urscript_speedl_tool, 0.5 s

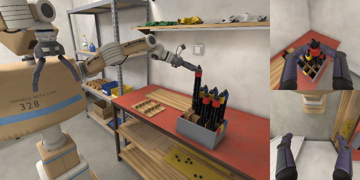R -294 178 523, 0 100 0, 74 0 67, 126, tips 0 -74 146, 0 74 147. L 322 217 768, 90 40 -15, -16 0 -99, 25, tips 0 20 145, 0 -22 146. Base. Camera 1447, -1 39 92, 100 4 0

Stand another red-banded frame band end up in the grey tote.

speedl(in_tool([0.000, 0.000, 0.000, 0.00, 0.00, 0.00]), a=5) # right
rq_move(0) # right
set_thumb([0.000, 0.000, 0.000]) # right
set_index([0.000, 0.000, 0.000]) # right
speedl(in_tool([-0.122, 0.000, 0.068, 0.00, -0.07, 0.00]), a=5) # left
rq_move(234) # left
set_thumb([0.000, 0.000, 0.000]) # left
set_index([0.000, 0.000, 0.000]) # left
set_base([0.000, 0.000, 0.000])
